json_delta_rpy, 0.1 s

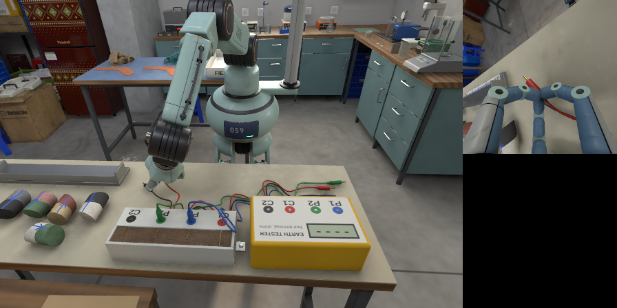R 470 -214 46, -52 -35 -78, 64 44 -63, 2, tips 0 -7 131, 8 4 134, -10 4 133. Base. Camera 1052 30 516, -83 -6 -56, -6 100 -3

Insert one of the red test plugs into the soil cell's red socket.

{"arm": {"position": {"x": 4.2, "y": 4.8, "z": 7.6}, "rotation": {"roll": 1.2, "pitch": -1.9, "yaw": 0.5}, "grip": 0.00}}
